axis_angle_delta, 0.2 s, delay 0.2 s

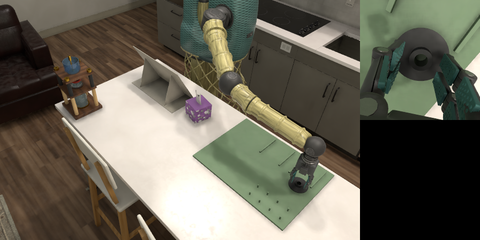R 944 -580 57, 0 0 -100, 99 17 0, 54. Base. Camera 1165 -1615 1250, -52 53 -67, 71 70 1

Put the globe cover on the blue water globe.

position: 0.1 0.0 -1.8; rotation: -0.55 -0.81 0.21 0.1
base: 0.0 0.0 0.0
